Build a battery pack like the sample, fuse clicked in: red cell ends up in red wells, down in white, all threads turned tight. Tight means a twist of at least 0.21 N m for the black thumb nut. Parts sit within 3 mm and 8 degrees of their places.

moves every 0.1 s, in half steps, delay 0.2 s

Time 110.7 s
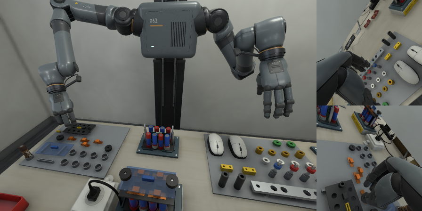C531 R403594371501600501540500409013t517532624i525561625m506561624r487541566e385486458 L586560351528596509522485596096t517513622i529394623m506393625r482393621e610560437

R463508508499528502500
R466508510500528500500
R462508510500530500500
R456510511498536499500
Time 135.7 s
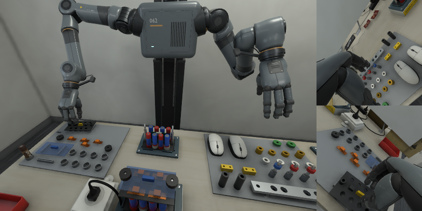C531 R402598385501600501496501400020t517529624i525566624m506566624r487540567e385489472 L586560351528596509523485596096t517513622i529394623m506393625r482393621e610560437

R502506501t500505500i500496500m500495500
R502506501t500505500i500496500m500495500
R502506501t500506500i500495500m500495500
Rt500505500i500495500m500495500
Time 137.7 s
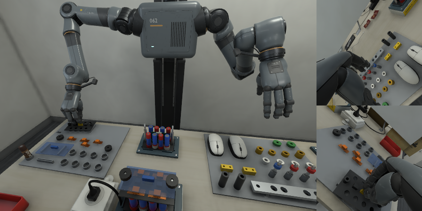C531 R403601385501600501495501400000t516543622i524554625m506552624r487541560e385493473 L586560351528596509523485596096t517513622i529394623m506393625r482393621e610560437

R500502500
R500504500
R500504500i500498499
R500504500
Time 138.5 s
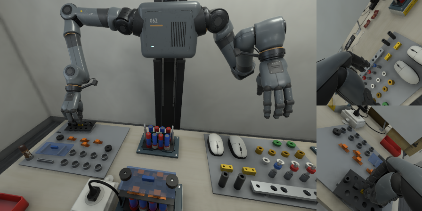C531 R403601385501600501496501400000t516542623i524554624m506550623r487541561e385494473 L586560351527596509523485596096t517513622i529394623m506393625r482393621e610560437

Ri500498500
hold
hold
hold
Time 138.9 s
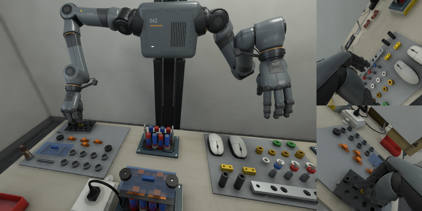C531 R403601385501600501496501400000t516542623i524554625m506551624r487541561e385494473 L586560351528596509523485596096t517513622i529394623m506393625r482393621e610560437

hold
R501502503
hold
hold
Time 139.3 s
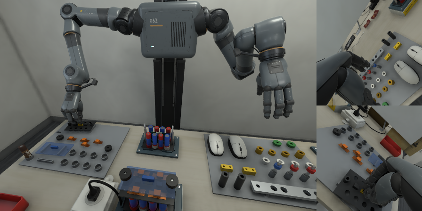C531 R403601385501600501496501400000t516542623i524554625m506551624r487541561e385494473 L586560351528596509523485596096t517513622i529394623m506393625r482393621e610560437

R500502500
hold
R500504500
R499506502
R501508503
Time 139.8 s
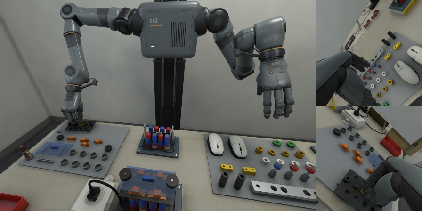C531 R403601385501600501496501400000t516542623i524553625m506551623r487541561e385494473 L586560351528596509523485596096t517513622i529394623m506393625r482393621e610560437

R501510503m500501501
R500512504
hold
Rt502513495i499494497m500497499r500500501
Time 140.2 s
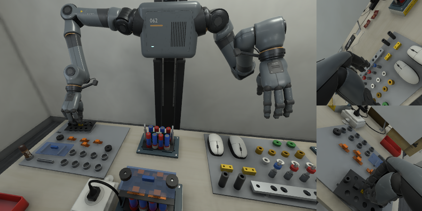C531 R403602385501600501496501400000t516542623i524553625m506550622r487541561e385495473 L586560351527596509523485596096t517513622i529394623m506393625r482393621e610560437

Rt504529486i499486493m500490495
Rt507541475i498479489m500483490r500500499
Rt507539476r500500497
hold
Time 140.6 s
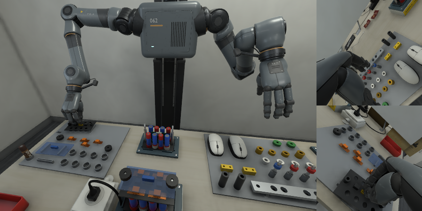C531 R403602385501600501496501400000t516546622i524552624m506548622r487541561e385495473 L586560351527596509523485596096t517513622i529394623m506393625r482393621e610560437

R498512503r500501497
R497516505
R499518506
R498522508r500501499
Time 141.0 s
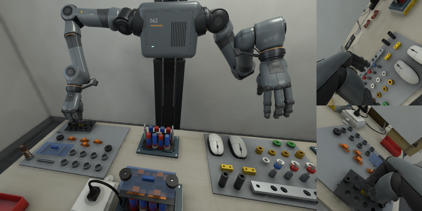C531 R404602385501600501496501400000t516546622i524552624m506548622r487542557e385495473 L586560351527596509523485596096t517513622i529394623m506393625r482393621e610560437

R496524507
R495526509
hold
hold
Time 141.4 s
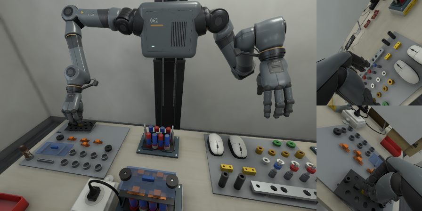C531 R404602385501600500496500400000t516546622i524552624m506548621r486543557e385496473 L586560352527596508523485596096t517513622i529394623m506393625r482393621e610560437

hold
R496516507504502498500
R497508505
R497500501504500498500
R500494500
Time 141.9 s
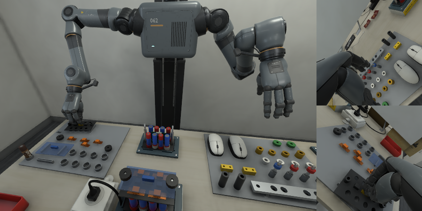C531 R404602385501600501496501400000t516546622i524552624m506548622r486543557e385495473 L586560351527596509523485596096t517513622i529394623m506393625r482393621e610560437

hold
hold
R500498500
hold
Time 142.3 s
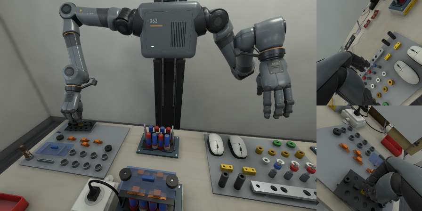C531 R403601385502600503496503400000t516546622i524552624m506548622r486543557e385493472 L586560351528596509523485596096t517513622i529394623m506393625r482393621e610560437

hold
Rt507537477i498480490
Rt505526485i499486493m500491494r500499502
Rt502504497i500500498m500504500r500497506
R502500501t501487501i501509501m500513503r500499507
Rt500484502i501509501m500513503r500499506
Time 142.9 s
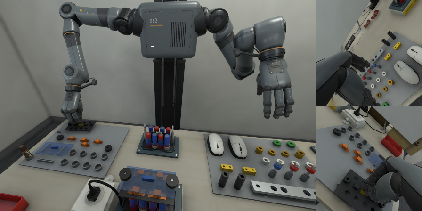C531 R403601385502600502496503400000t516546622i524554624m506550622r487542559e385493472 L586560351528596509523485596096t517513622i529394623m506393625r482393621e610560437

Rr500499505
hold
Rt500498500
Rr500500501
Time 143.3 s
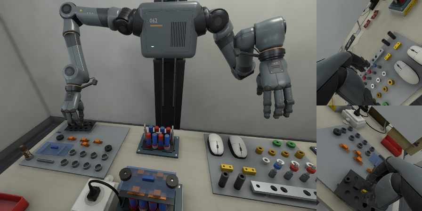C531 R404601385502600502496503400015t516532623i525563625m506562625r487540566e385493472 L586560351528596509523485596096t517513622i529394623m506393625r482393621e610560437

R498500499499500502500i500499500
R497500498496500502500i500499499m500499499
R498506499
R500512500
R500514500
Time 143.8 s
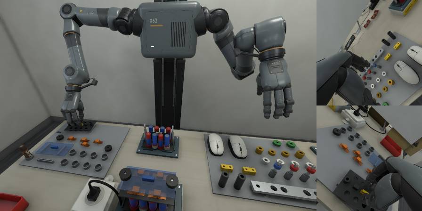C531 R403601385501600501496501400014t517532623i525562625m506562625r487540567e385495473 L586560351528596509523485596096t517513622i529394623m506393625r482393621e610560437

R500514500
R500508500
hold
Rt500501500
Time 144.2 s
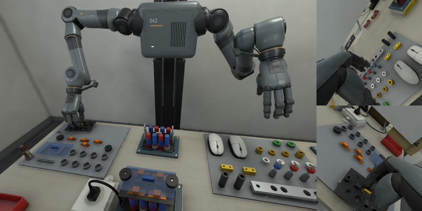C531 R403604385501600501496501400014t516531623i525562624m506561624r487540567e385498473 L586560351528596509523485596096t517513622i529394623m506393625r482393621e610560437

Rt500501501
Ri500499500m500498500
Rt500504500i500496500m500496500
Rt500505500
Rt500506499i500496500m500496500
Rt500505500i500496500m500501500
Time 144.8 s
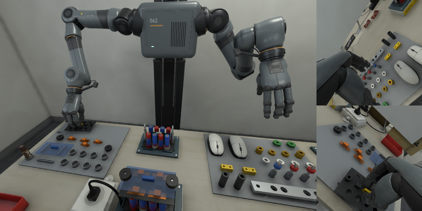C531 R403604385501600501496501400010t516533624i525560624m506559624r487540567e385498473 L586560351527596509523485596096t517513622i529394623m506393625r482393621e610560437

Rt500505500i500496500m500501500
Rt500504500i500498500
Rt501502499m500498500
Rt501506498i500497499m500496499r500500498
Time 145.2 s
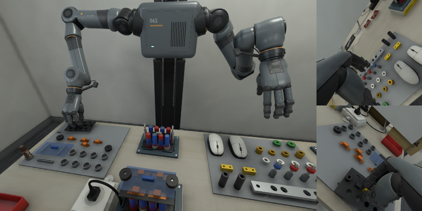C531 R403604385501600501496501400004t516537624i524557625m506559624r487540567e385498473 L586560351527596509523485596096t517513622i529394623m506393625r482393621e610560437

Rt502509496i500495498m500495498r500500497
Rt501510496
Rt501510497i500494498m500495498r500500497
Rr500500497
Rr500500497
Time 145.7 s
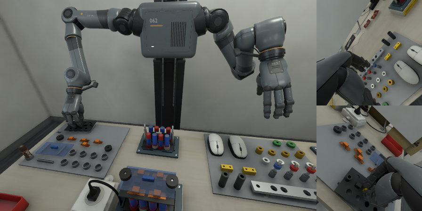C531 R403604385501600501496501400001t516539623i524556624m506557624r487540564e385498473 L586560351528596509523485596096t517513622i529394623m506393625r482393621e610560437

Rr500500497
R500498500
R503478499500502500500r500501497
R512452496
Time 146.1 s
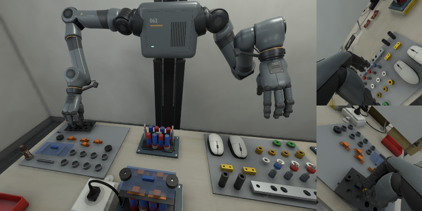C531 R403604385501600501496501400001t516539623i524556625m506557624r487540560e385497473 L586560351528596509523485596096t517513622i529394623m506393625r482393621e610560437

R541442487500502500500
R566446479r500501499
R562462479502502501500e503470464
R544478485
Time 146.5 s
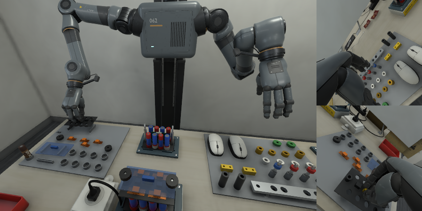C531 R411593382501600501494501400001t516539623i524556625m506557624r487541558e386486469 L586560351528596509523485596096t517513622i529394623m506393625r482393621e610560437

R533484487499502502500r500501499
R534488490
R542486488500502500500
R564482480500504500500
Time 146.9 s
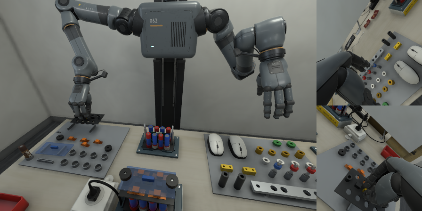C531 R420589379500600501492501400001t516539623i524556625m506557624r486542557e385489467 L586560351528596509523485596096t517513622i529394623m506393625r482393621e610560437

R585476472500504500500
R594474468500504500500
R594474468500504500500
R594472468500504500500e517602433
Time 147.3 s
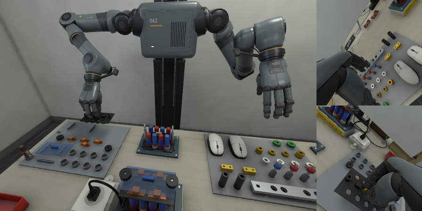C531 R437584374500600501490501401001t516539623i524556625m506557624r486543557e384510465 L586560351528596509523485596096t517513622i529394623m506393625r482393621e610560437

R597470467
R595472466500504500500
R592474467
R592474467500504500500
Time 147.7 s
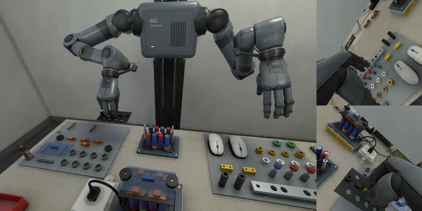C531 R458578367500600501487501401001t516539623i524556625m506557624r486543557e390532448 L586560351528596509523485596096t517513622i529394623m506393625r482393621e610560437

R594472468500504500500
R596474469500504500500e569534401
R594480468e568512403
R589494469498504499500e566508418
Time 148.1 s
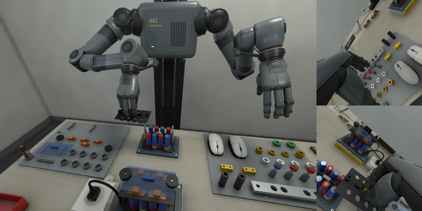C531 R479573360500600501485501401001t516539623i524556625m506557624r486543557e405543427 L586560351528596509523485596096t517513622i529394623m506393625r482393621e610560437

R576510475e561512441
R549526485e540514473
R520534494e518512497
R505524499e504506505
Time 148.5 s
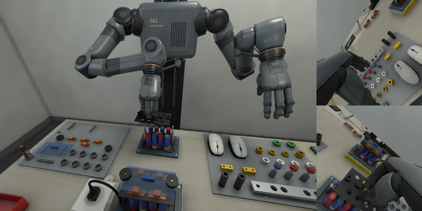C531 R495574355499600501483501401001t516539623i524556625m506557624r486543557e417546413 L586561351528596509523485596096t517513622i529394623m506393625r482393621e610560437

hold
hold
hold
hold
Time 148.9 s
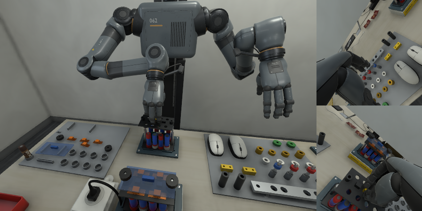C531 R496577355500600501483501401001t516539623i524556625m506557624r486543557e418546414 L586560351528596509523485596096t517513622i529394623m506393625r482393621e610560437

R502500501501500498500
R505502503499498497500
R507502504
R505504503499498497500
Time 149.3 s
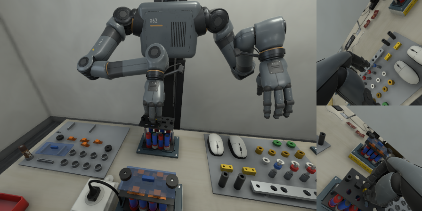C531 R497578355501600501484501401001t516539623i524556625m506557624r486543557e418547414 L586560351528596509523485596096t517513622i529394623m506393625r482393621e610560437

R503506502
R500510500
R500512500
R500512500
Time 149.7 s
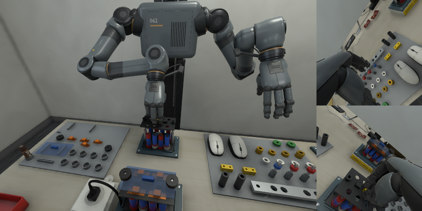C531 R497579355502600501484501401001t516539623i524556625m506557624r486543557e418547415 L586560351528596509523485596096t517513622i529394623m506393625r482393621e610560437

R500510500
R500510500
R500510500
R500512500
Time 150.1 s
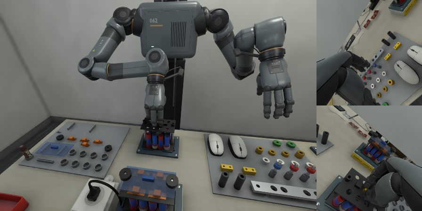C531 R497582355502600501484501401001t516539623i524556625m506557624r486543557e418548416 L586560351528596509523485596096t517513622i529394623m506393625r482393621e610560437

R500512500
R499510502
R499510502
R500512500
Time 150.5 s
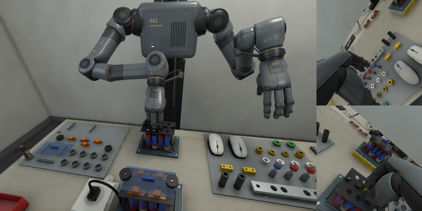C531 R497584355502600501484501401001t516539623i524556625m506557624r486543557e418549417 L586560351528596509523485596096t517513622i529394623m506393625r482393621e610560437

R500512500
R500510500m500497499
R500510500
R500512500
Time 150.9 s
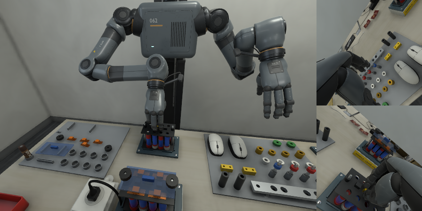C531 R497587355502600501484501401001t516539623i524556625m506557624r486543557e418549417 L586560351528596509523485596096t517513622i529394623m506393625r482393621e610560437

R500510500
hold
hold
Rt501508497
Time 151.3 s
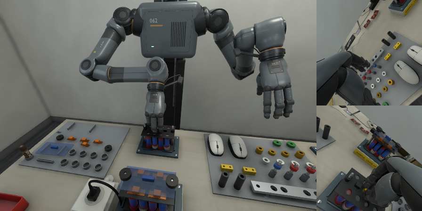C531 R497588355502600501484501401001t516539623i524556625m506557624r486543557e418550418 L586560351528596509523485596096t517513622i529394623m506393625r482393621e610560437

Rt500503499i500498499m500499499
Rt500499500i500501500m500501500
Rt500499500
Rt500498500i500502500m500502500
Rt500498500i500502500m500503500
Rt500497500i500504500m500504500
Rt500497500i500503500m500502500
hold
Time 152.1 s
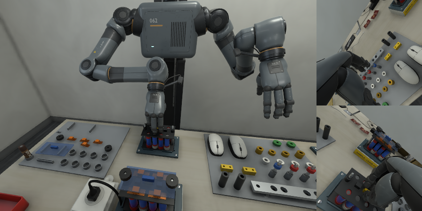C531 R497588355502600501484501401007t516536624i525559625m506560624r486543557e418550418 L586560351528596509523485596096t517513622i529394623m506393625r482393621e610560437

hold
hold
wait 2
R500490500
R500480500
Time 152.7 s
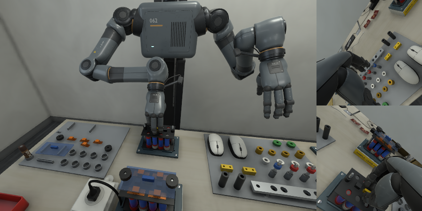C531 R497588355502600501484501401011t516534624i525561625m506561624r486543557e418550418 L586560351528596509523485596096t517513622i529394623m506393625r482393621e610560437

R500472500t500499500r500499504e497488489
R500470500t501499500r500498506
R500478500r500498507
Rr500499505
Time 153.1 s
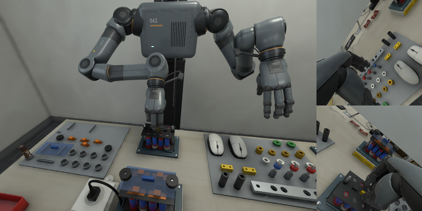C531 R497583355502600500484501401012t516533624i525561625m506561624r487541560e417548416 L586560351528596509523485596096t517513622i529394623m506393625r482393621e610560437

Rr500500504
Rr500500503
hold
Rt500497501i501505502m500498499
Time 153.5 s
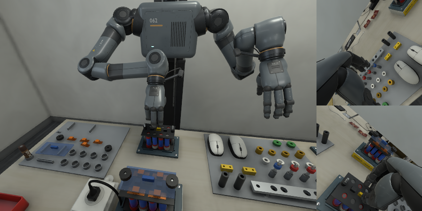C531 R497582355502600501484501401012t517533624i525561625m506561624r487540566e417548416 L586560351528596509523485596096t517513622i529394623m506393625r482393621e610560437

Rt500485502i502518503m500488489
Rt500469502i503532502m500482472
Rt500461498i504537498m500485461
Rt500468496i503527496m500494464
hold
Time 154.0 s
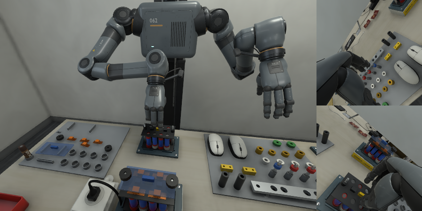C531 R497582355502600501484501401037t517512626i527585628m506546605r487540567e417548416 L586560351528596509523485596096t517513622i529394623m506393625r482393621e610560437

Rm500501491
Rm500500496
R497498501500498500500t500501500i499495501m500500498
R483488501500488500500t500506501i499489501
